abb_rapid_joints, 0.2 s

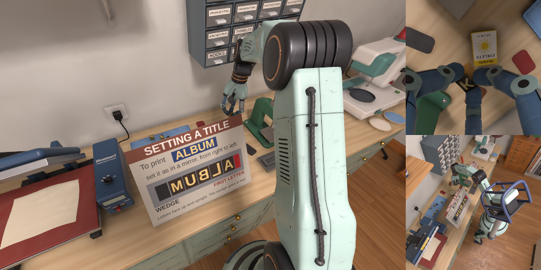R joints 22 35 80 9 66 -40, 535 -183 1057, -1 13 -99, 97 24 2, 14, tips 0 -20 146, 7 4 145, -15 9 146. Torso joints 318. Base. Head -25 47. Camera 41 176 1570, 61 -29 -74, -42 -91 0
MoveAbsJ [22.1,34.6,79.5,9.3,65.6,-39.9], vmax, fine, tool0;
g_MoveTo 14.1;
Set_thumb [0.0,-19.6,146.0];
Set_index [6.9,4.2,144.6];
Set_middle [-15.0,8.9,146.1];
Set_torso [318.4];
Set_base [0.0,0.0,0.0];
Set_head [-25.1,47.5];

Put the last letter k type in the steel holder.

MoveAbsJ [28.2,34.7,81.0,9.0,68.7,-46.9], vmax, fine, tool0;
g_MoveTo 0.0;
Set_thumb [0.0,-10.7,142.1];
Set_index [2.8,0.7,141.6];
Set_middle [-6.4,1.2,141.3];
